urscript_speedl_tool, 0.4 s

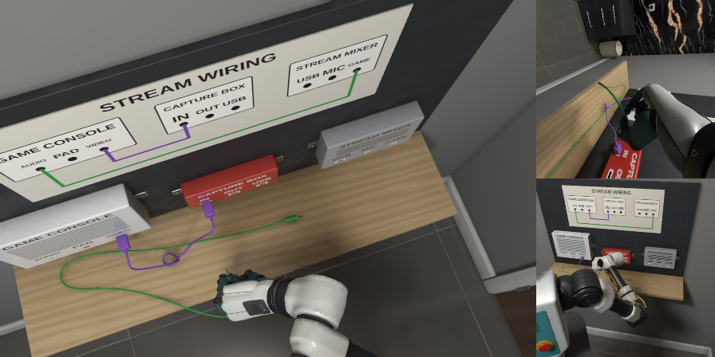R -69 1028 110, -37 72 59, -84 1 -54, 1, tips 18 34 107, 18 56 108, 7 45 62, -10 43 55, -22 42 51. Base. Camera 2037, 0 96 29, 100 0 0

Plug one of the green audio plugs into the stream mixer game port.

speedl(in_tool([-0.010, 0.021, -0.011, -0.17, -0.10, -0.16]), a=5)
rq_move(255)
set_thumb([-0.005, -0.015, 0.013])
set_index([-0.005, 0.012, 0.013])
set_middle([0.000, 0.000, 0.000])
set_ring([0.000, 0.000, 0.000])
set_little([-0.002, 0.002, -0.005])
set_base([0.000, 0.000, 0.000])
